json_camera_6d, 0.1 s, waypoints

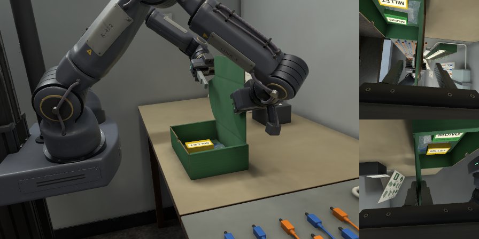R 167 -27 760, -18 25 95, -96 15 -22, 7. L 121 -123 935, 25 69 -68, 97 -14 21, 65. Base. Camera 1173, -8 -95 -29
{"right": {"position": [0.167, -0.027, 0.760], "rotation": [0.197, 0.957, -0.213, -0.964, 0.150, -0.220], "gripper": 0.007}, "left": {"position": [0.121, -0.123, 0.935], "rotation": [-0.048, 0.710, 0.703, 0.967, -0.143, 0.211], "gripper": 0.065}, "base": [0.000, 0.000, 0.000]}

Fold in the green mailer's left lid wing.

{"right": {"position": [0.166, -0.027, 0.760], "rotation": [0.191, 0.958, -0.212, -0.966, 0.145, -0.214], "gripper": 0.000}, "left": {"position": [0.125, -0.159, 1.009], "rotation": [0.009, 0.840, 0.542, 0.970, -0.139, 0.201], "gripper": 0.065}, "base": [0.000, 0.001, 0.000]}
